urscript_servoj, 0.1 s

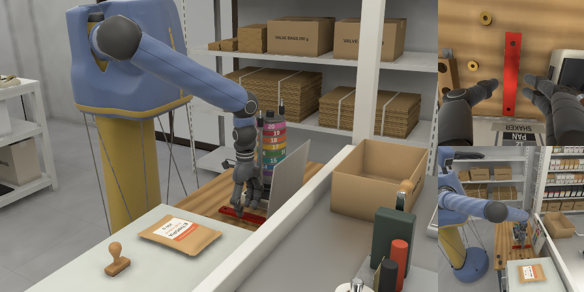R joints 104 43 -132 106 -57 2 60, 719 -318 815, 0 -1 -100, 0 100 -1, 48, tips 0 -36 177, 15 35 178, -15 34 178. Torso joints 719. Base. Camera 1410 -1474 1556, -53 77 -36, 83 55 -4
servoj([1.8224, 0.7441, -2.2969, 1.8460, -1.0029, 0.0298, 1.0460])
rq_move(174)
set_thumb([0.000, -0.036, 0.177])
set_index([0.015, 0.035, 0.178])
set_middle([-0.015, 0.034, 0.178])
set_torso([0.719])
set_base([0.000, 0.000, 0.0000])

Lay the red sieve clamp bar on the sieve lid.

servoj([1.7557, 0.7646, -2.2263, 1.8251, -1.0404, -0.0021, 1.0196])
